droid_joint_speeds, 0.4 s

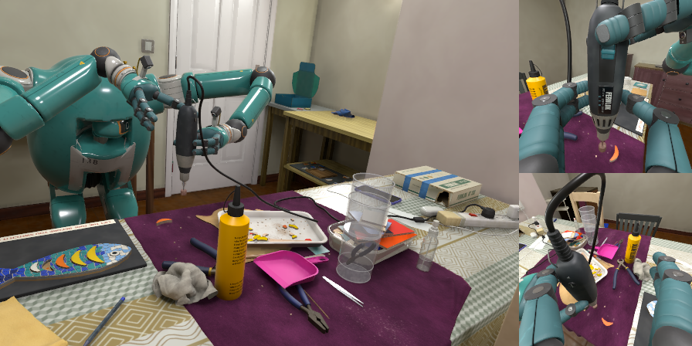R joints 104 37 -39 123 33 -94 148, 557 54 282, 81 42 -41, 46 -89 -1, 126, tips 0 -76 145, 12 74 147, -12 74 147. L joints 122 93 -109 125 80 27 98, 537 101 209, 49 -87 0, -87 -49 0, 39, tips 0 28 145, 12 -29 147, -12 -28 146. Torso joints 335. Base. Camera 1338 -272 450, -76 57 -32, 57 82 11

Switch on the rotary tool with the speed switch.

[-0.06, 0.02, -0.06, 0.03, -0.06, 0.05, 0.04, 0.00, 0.000, 0.000, 0.000, 0.000, 0.000, 0.000, 0.000, 0.000, 0.000, -0.01, -0.01, 0.00, 0.00, 0.00, 0.01, -0.01, 0.81, 0.000, 0.000, 0.000, 0.000, 0.000, 0.000, 0.000, 0.000, 0.000, 0.002, 0.000, 0.000, 0.000]
